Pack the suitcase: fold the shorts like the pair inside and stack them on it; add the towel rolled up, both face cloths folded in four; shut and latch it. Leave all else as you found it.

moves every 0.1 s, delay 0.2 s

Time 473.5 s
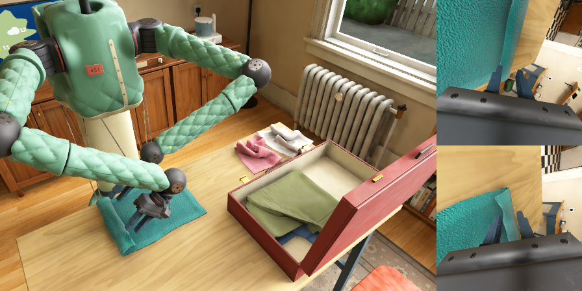C539 R433721409437565458446424464032e364622404 L410721444437565457446424464033e541635527

R496492496508500487504 L496492496509500487500e478456473
R494492495509500488500 L495492495508500487500e475458473
R495493495509500488500 L495493495508500488504
R494494495508500488500 L495493495509500488500
R494496495508500488505 L495496495509500488500
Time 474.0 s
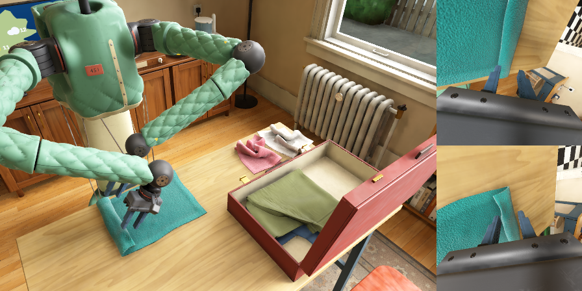C539 R431716408454583470431445454036e344619400 L408716442454583469431444454039e529613512

R495498495509500488500 L495498495508500487500
R496500495508500488500 L496499495508500487505
R496501496508500488500 L496500496509500488500e466475477
R496501497509501488505 L496501496509500488500
R496502496509500488500 L496501496508500488500
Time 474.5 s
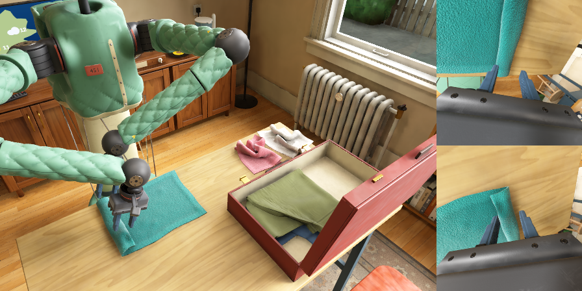C539 R428714406475595483421470447041e324622399 L405714440476595483421470447044e513601500

R495502495508500488500 L495501496508500488505
R495501495508500488500 L496501495508500488500
R495501496508500488504 L496501495508500488500
R496502496507500490500 L496502496507500490500
R498502497505500493500 L497501497505500493500e474491488
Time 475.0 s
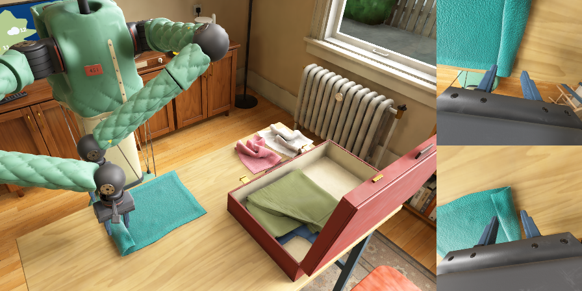C539 R424714403498600499417497444050e305627401 L401714438498600498417498444049e496595489

L500501498
R501502500
R502501500500500500500 L502501500500500500500
R501501499
R500502499 L500502499
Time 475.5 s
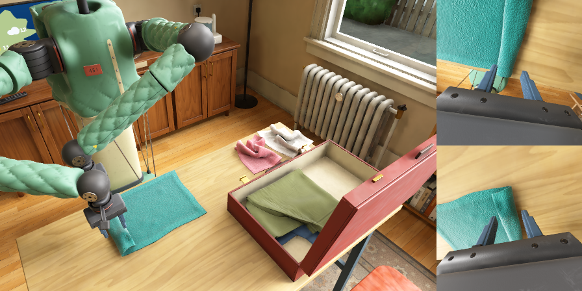C539 R423714403506600505417508445050e300629402 L400714437507600504417508445049e490594486

R500505499 L500504499
R501508500500500500496 L501507500500500500497
R502510500e495499501 L502510500
R502512500500500500497e495499501 L502512500500500500497
R502513500 L502513500
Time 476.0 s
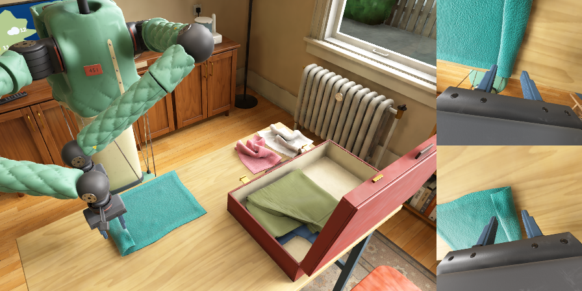C539 R423716403507600505417508445046e300630402 L400716437507600504417509445046e489595486

R501514500500500500497 L501514500500500500497
R501513499 L501513499
R501513499500500500497 L501513500e493501496
R502513500 L501513500e493501496
R502513500 L501513500e494503496
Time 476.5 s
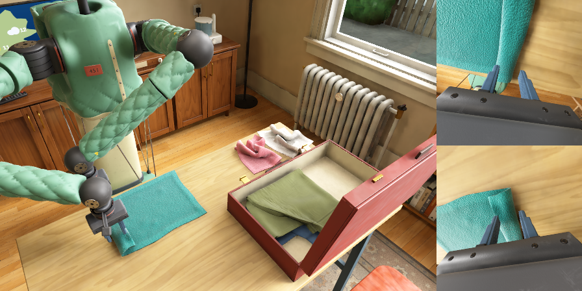C539 R423722403507600505417508445037e301633401 L400722437508600505417509445040e488599484

R501514499 L502513500e494504496
R501513499 L502513500501500500497e494503496
R501514500 L501513499
R501513500 L501513499
R501512500 L501511500
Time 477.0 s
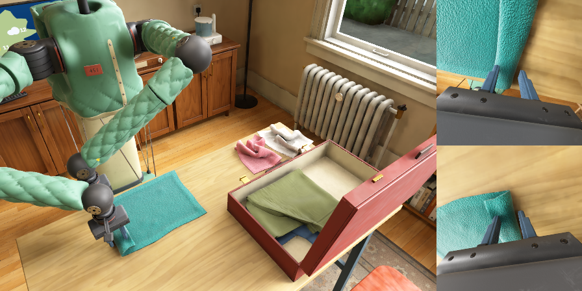C539 R423729402507600505417509445037e303635401 L400729437508600505417510445040e487603482

R502508500 L501508500
hold
R501504500500500500500
hold
hold
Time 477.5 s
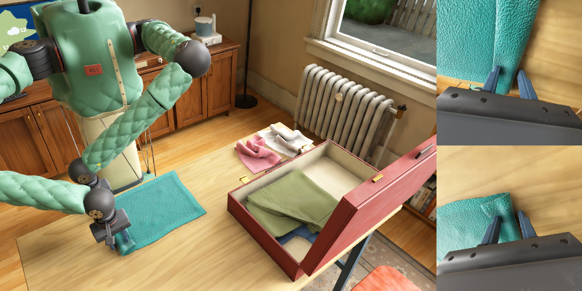C539 R423732403508600505417509445037e303637401 L400732437508600505417510445037e487605482

R502504501500500501492 L503504501499499501492
R503504502500499501484 L505504502499499501485
R505504503 L505504502
R504504502500500501490 L505505502500500501490
R504504502 L506504503
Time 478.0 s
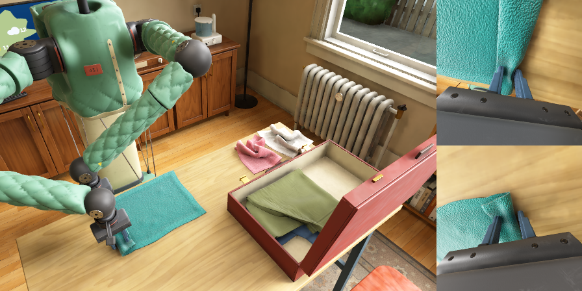C539 R424732403508600505417509444022e304637401 L401732437507600504418509444023e488605482

R504504501500500500492 L506504503500500501493
R505504501500500500493 L505504503500500500493
R504504501500500501495 L504505503
R503504501
hold
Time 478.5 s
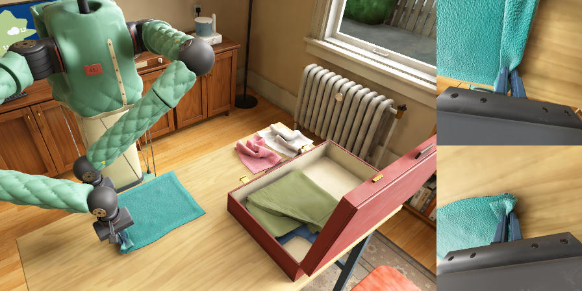C539 R426732404507600505417509445007e306637401 L403732438507600504418508444008e490605483

hold
hold
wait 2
R502503500498500502500 L502504502499500503500
R502501500496500505500 L503502502497500506500
R503499500494500508500 L504500502496500508500e514496509
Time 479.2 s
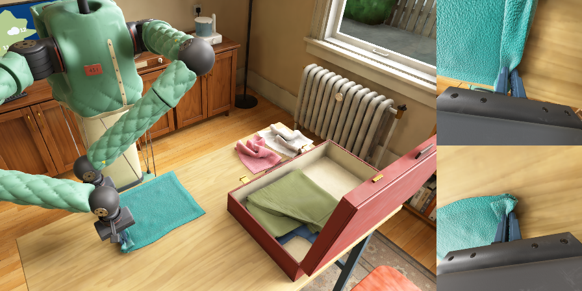C539 R426732405506600504417508444004e307637401 L403732439506600503417506444008e491605484

R503497500493500511500 L503499502494500510500
R502495500492500512500e522482497 L503498502493500511500
R503495501492500512500 L502497503493501512500
R503495501492500512500 L502496502493501512500
R503495501492500512500 L503496502493500512490e525502517
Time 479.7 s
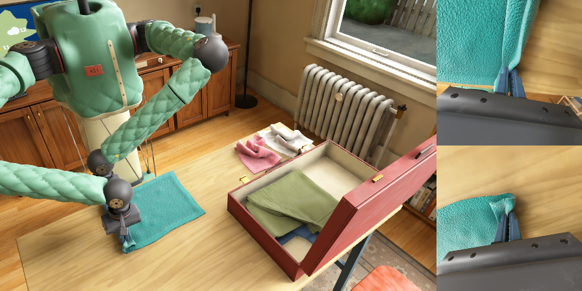C539 R427730405488599492418485445004e319631399 L404730440488599492418485445006e504607492

R503497501492500512500 L503497502493500512500e524503517
R504497501492500511500 L504497502492500511500
R505497502492500511500 L504498502492500511500
R505497502492500512500 L504497501493500512500
R505497503492500512500 L505497502493500512500
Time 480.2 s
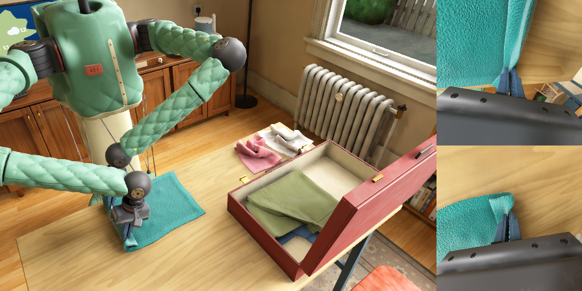C539 R428727406468592478423461449004e335626399 L406727441467592479424461449005e518611502

R505498503492500512500 L506498503492500512500
R505498502493500511500 L506498502492500512500e525520525
R506498503493500511500 L505499503492500511500e524521525
R506500503493500511500 L506499503493500511500e525527528
R508501504493500511500 L507500503493500511500e524531529
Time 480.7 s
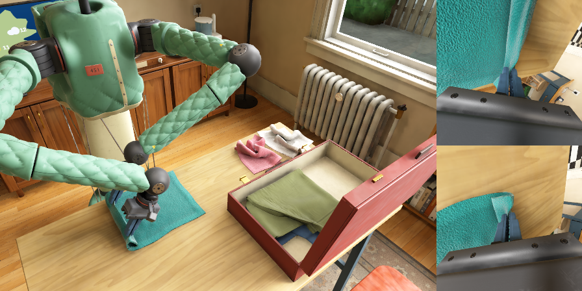C539 R431725408449579466434439456004e352623401 L408725442449579467434439456005e532622514

R508503505493500510500e517498504 L508503504493500511500e522532530
R508502504493500510500e527501507 L508503504493500510500e520531529
R508502504493500511500e530496509 L508502504493500510500
R509503505493500510500e535490512 L508502504494500510500
R509505505495500507500e529489511 L509505505496500507500
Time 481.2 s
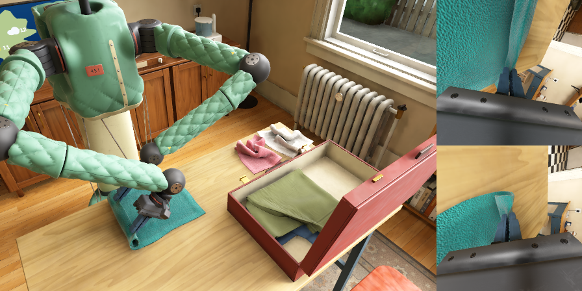C539 R434724410435563457448422465004e369624405 L412725445435563457447423465005e542636528

R509505505497500504500e522490509 L509505505497500504500
R508507505e514495506 L508506504498500502500
R508508504499500501500 L507508504499500502500
R506508502499500502500 L506508503
R504508501 L504508501499500502500
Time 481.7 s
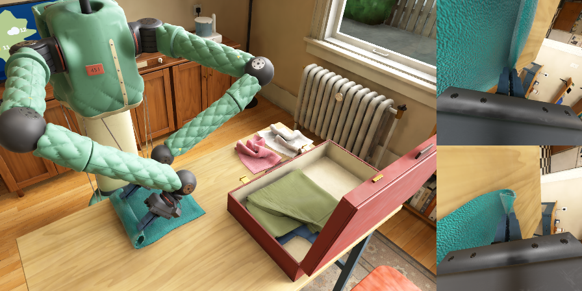C539 R439727413431556454453417469004e381623410 L416727448431556454454417469005e547642536

R500507499 L500506498
R497505497 L497505496
hold
hold
hold
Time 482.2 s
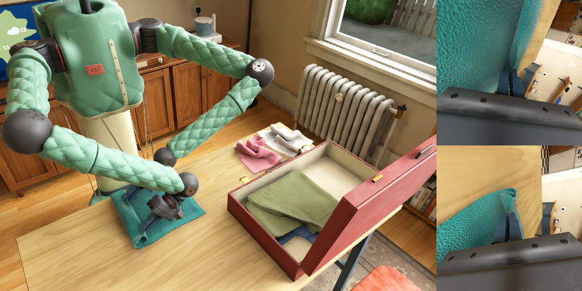C539 R439729413431555453455416470004e383624410 L416729448430554454455416469005e547645537

hold
hold
R499502498
hold
R499502498
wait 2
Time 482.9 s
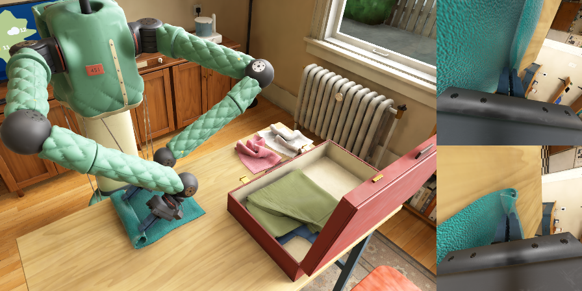C539 R439729413431555453455416470004e382624410 L416729448430555454455416469005e547645537

hold
R498501497 L497501497
R495501496 L495500495
R494501495500500501500 L494500494
R495501495 L494500494
R495500496 L494500495
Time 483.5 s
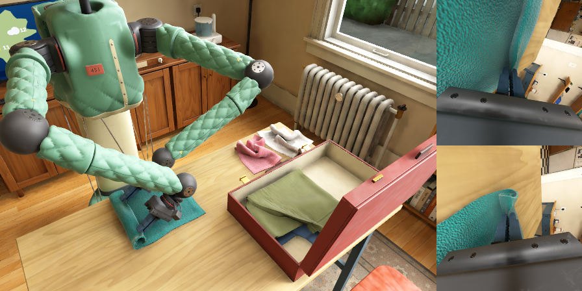C539 R437728412430554453455416470004e381624409 L415729447430555454455416469005e546646536

R495500496 L495500495
L497501496
hold
hold
hold
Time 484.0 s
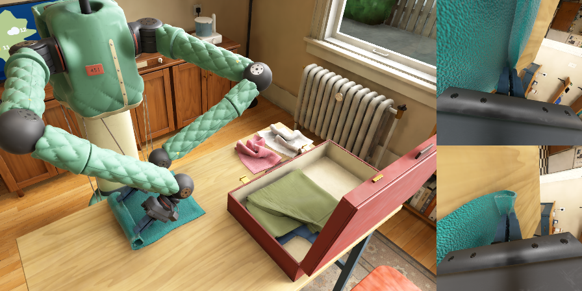C539 R436728411430554453455416470004e379623409 L413728445430554454455416469005e545647534

R499500498500500500510 L499499498500500500510
R498498497500500500519 L498497498500500499519
R499497498501501498500 L500496499501500498500
R502497501502501497516 L503496501502500497518
R508497504503500495500 L508496504503500495500
R512498507505500493503 L512498506505500493500
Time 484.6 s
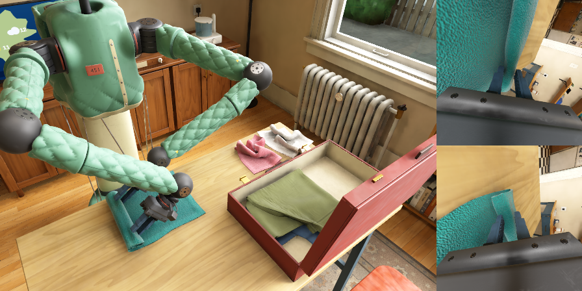C539 R435726411431557455453418469025e377621408 L413726445432557454452418468025e545644534

R510497506506500491500 L510497505506500492500
R505495502507500490500e488493496 L505495502507500490505e493463486
R501492499508500489500e471489491 L501492500508500489500e487457480
R500489499508500488504 L500490498508500488500e483452477
R498490498508500488500 L499490498509500488500
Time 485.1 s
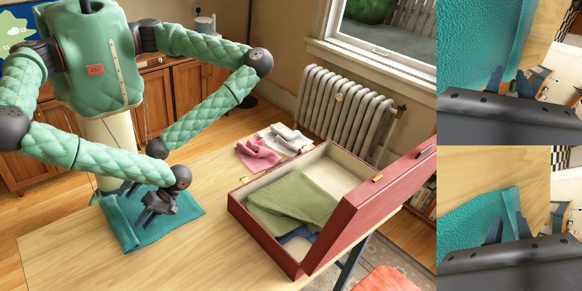C539 R440722414442572462440431460028e369618405 L416722448442572461440431460030e542625527

R499490498509500488500 L499489497509500487504
R498493497509500488500 L499492498509500487500
R498496498508500488504 L499495498508500488500
R499498498508500488500 L499497497508500488500
R499500498508500488500 L498499497509500488500e471471478
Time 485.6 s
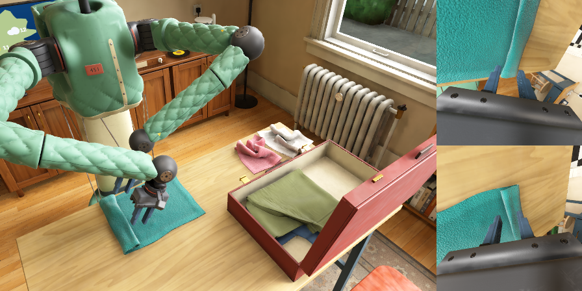C539 R438717413461588474427453451036e351617401 L415717447461588473427453451034e529603515

R497501497508500488500 L497500497509500488500
R496501496509500488500 L497500496508500488503
R496500496509500488500 L496500496508500488500
R496500496508500488503 L496500496508500488504e465480478
R495500495508500488500 L495500496508500488500e464481478
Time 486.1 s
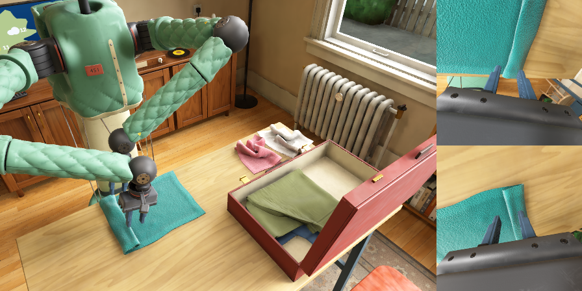C539 R436716411483598489419479446036e331621399 L413716446483598488419479445037e514593503

R494501495508500488500 L495500494508500488500e463485478
R494502495508500488500 L494501494509500488500e462488478
R494501494508500489500 L493501494508500489500
R494501494507500491500 L494501495506500491500
R496501496505500493500 L497501496505500493503
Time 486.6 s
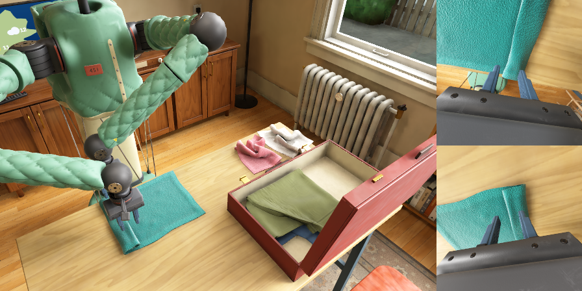C539 R432715409505600503417506445039e311626400 L409715443505600504417506444038e495588491

R499501498502500496500 L499501498
hold
L502501500
hold
hold
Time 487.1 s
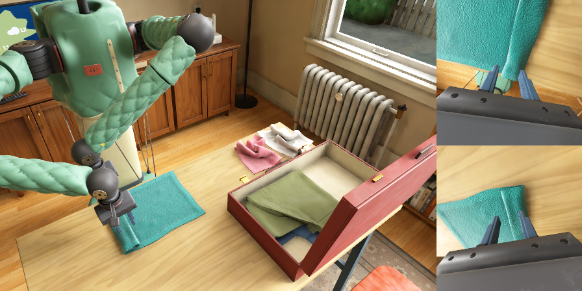C539 R431715408512599507418514445039e306628401 L408715442511599508418514445041e490588488

hold
hold
hold
R503502501 L502501500
hold
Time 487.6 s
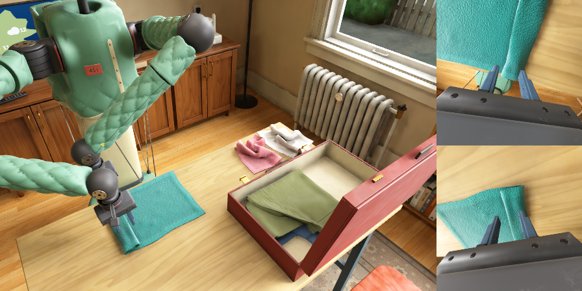C539 R430715407512599507418514445039e306628401 L408715442512599508418514445041e490588488

hold
R501501500
hold
R501502500 L501502500
R500504499 L500504499
R498506497 L498506498
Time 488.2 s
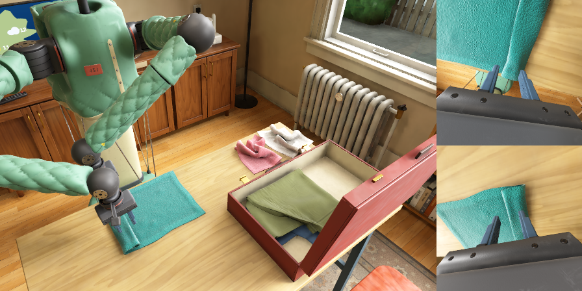C539 R431715408512599507418514445039e306628401 L408715442511599508418514445041e490588488

R496508496500500501500 L496508496
R494510495 L495510495499500501500
R494512495500500501500 L495511495
R495512496 L495512495499500501497
R496512496500500501500e493498501 L496512496e489502494
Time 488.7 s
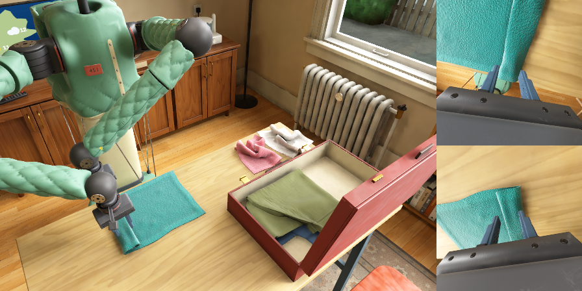C539 R428719406511599507417513445039e304630401 L405719440511599507418513445041e488591486

R497512496499500501500 L497512498e490501495
R499512497499500501500 L498512498499500501500e493502496
R499512498 L499512498e494503496
R500513499500500501500 L500513499e494503496
R500513500 L501513499e494504496
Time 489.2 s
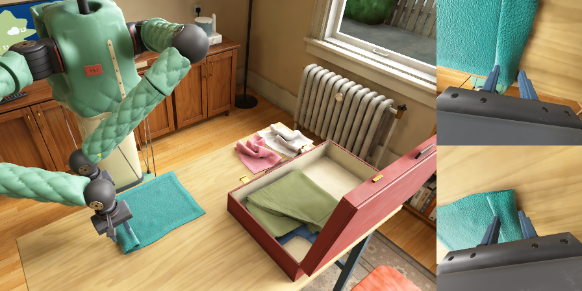C539 R426725405509599506417511445039e304631401 L403725439510599506418511444038e485595484

R501513500 L501513499e496503497
R501513500 L501513500e494504496
R501511500 L501511500e494501497
R501509500 L501508500e495499498
L501505500e497498499
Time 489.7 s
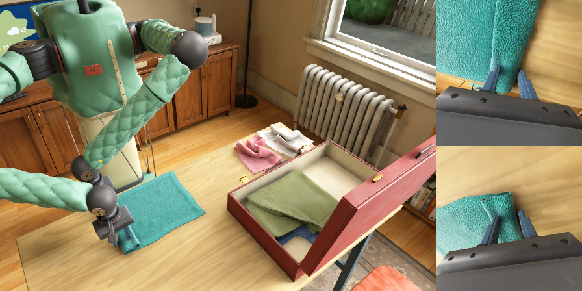C539 R426731405509599506417511445039e305634401 L403731439510599506418511444038e484599482

Le497497499
R502503499
hold
hold
R503503501499499501491 L503503501500500502492
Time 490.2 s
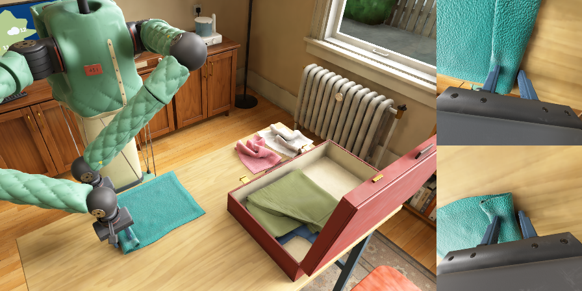C539 R426732405509599507417511445039e306634401 L403732439510599506418511444038e484600482

R505504501499499501483 L505504501500501502484
R506504502 L506503502
R505503502500500500490 L505503503500500501478
R505503502500500500490 L504503502
R505503502500500501494 L504503502500500500492
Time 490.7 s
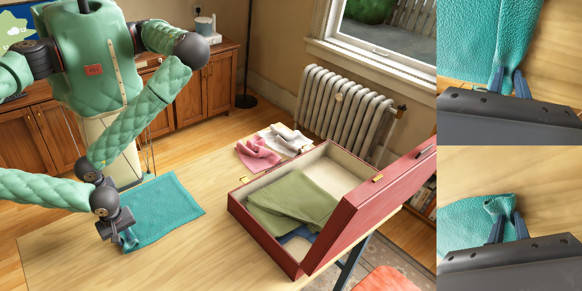C539 R427732405509599506418510444013e307634400 L405732440508599506417510445015e487600483

R505503502500500501494 L505503502500500500492
R505503502 L505504502
R504503501 L504504502
hold
hold
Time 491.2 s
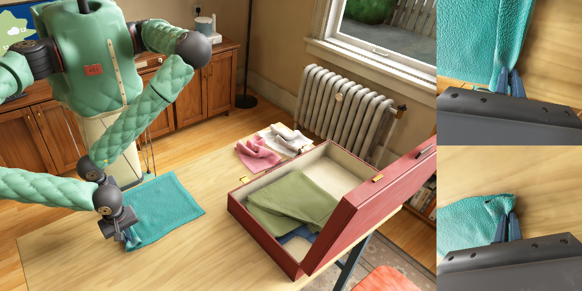C539 R429732407508600506417510444006e309635400 L406732441508600505417510445008e488599484

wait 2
R502502499498500502500 L502502501499500503500
R502500499496500505500 L502500501497500506500e508494506
R503497500494500508500 L502499502495500509500
R503496500492500510500 L502497502493499511500
R503496501492500512500 L503496502492499512500
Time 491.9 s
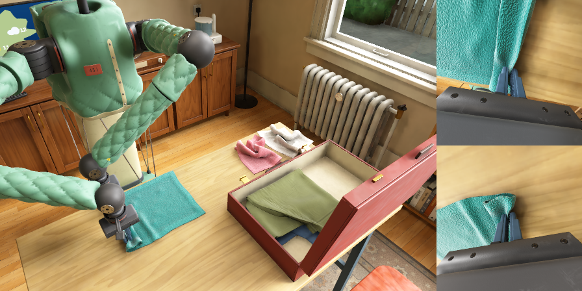C539 R429731406503600502417504444005e314632399 L406731441503600502417504445007e493599487

R503495501492500512500 L503496501492500512500
R503495501492500511500 L502496501493500512500
R503496501491500512500 L502496501493500512500e524501517
R504496501491500512500 L503497502492500512500
R504497501492501512500 L504497502492500512500
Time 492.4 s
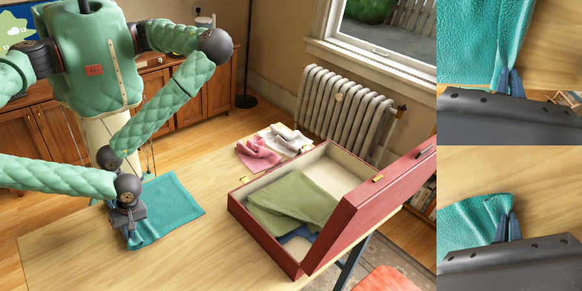C539 R430728407482598488419478445005e329627399 L407728442481598488419478446006e508601496

R504497502492501512500e531485503 L505497502492500512500
R505496502492500512500e529487503 L505496502492500512500
R505497502492500512500e529489504 L505497502492500512500
R505498502492500512500 L505497502492500512500
R506499503493500512500 L505499503493500512500e528525526
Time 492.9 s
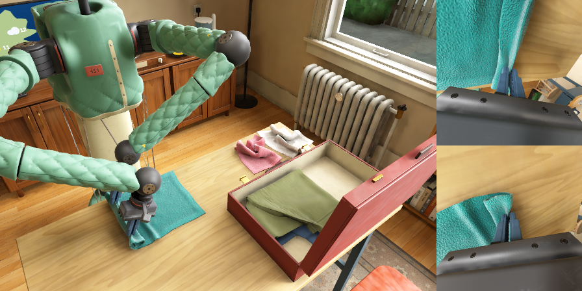C539 R432725408461588473426453451005e347621400 L409725443461588474427453451006e524608507

R507498504492500512500 L506498502492500512500e528528528
R507500504492500511500 L507501504492500511500
R508501504493500511500 L508502504493500511500
R508502504493500511500 L508501504493500511500
R508503504493500510500 L508503504493500511500
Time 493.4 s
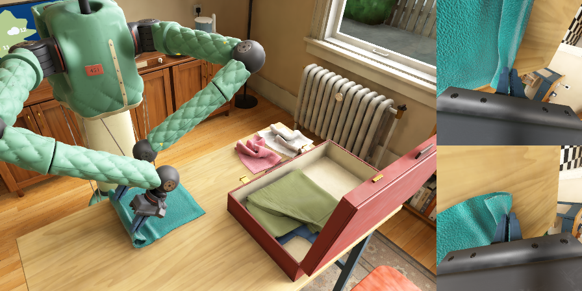C539 R435724410444573462439432460005e365620404 L412724445443573462439432459006e538624521

R508504504493500509500 L508504504493500510500
R507505504494500508500 L507504504494500509500
R507506504496500506500 L507506504497500506500
R506508503 L506507503498500503500
R506510503500500502500 L505509503
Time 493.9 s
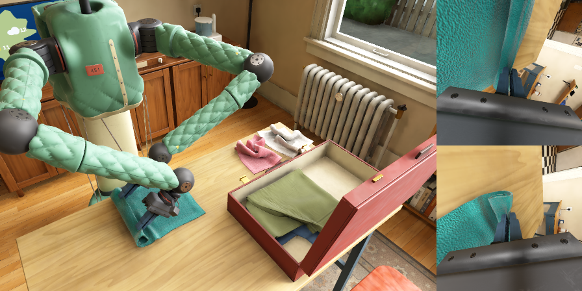C539 R439725413432558454452418469005e379623409 L416725448432557455453418468006e546638535

R506510503 L505510503499500501500
R505508502499499501500 L505509502
R503507500 L503507501500500501500
L501504499
R500503499
